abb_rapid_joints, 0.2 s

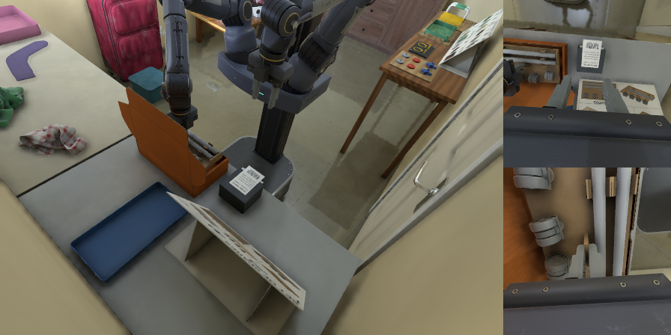R joints -8 70 22 70 -48 59 -41, 555 1 134, 0 0 -100, -100 0 0, 5. L joints 3 18 10 89 -23 77 13, 462 251 403, 0 0 -100, 0 100 0, 46. Torso joints 586. Base. Camera 1028 587 868, -56 -33 -76, -63 77 13
T_ROB_R: MoveAbsJ [-7.6,70.3,22.1,69.8,-48.5,59.2,-41.0], vmax, fine, tool0;
T_ROB_R: g_MoveTo 5.1;
T_ROB_L: MoveAbsJ [2.7,17.5,9.5,89.3,-23.4,76.7,12.5], vmax, fine, tool0;
T_ROB_L: g_MoveTo 46.4;
Set_torso [586.0];
Set_base [0.0,0.0,0.0];

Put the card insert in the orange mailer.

T_ROB_R: MoveAbsJ [-6.3,73.9,22.2,68.9,-51.2,57.0,-40.0], vmax, fine, tool0;
T_ROB_R: g_MoveTo 0.0;
T_ROB_L: MoveAbsJ [2.7,17.5,9.5,89.4,-23.4,76.7,12.5], vmax, fine, tool0;
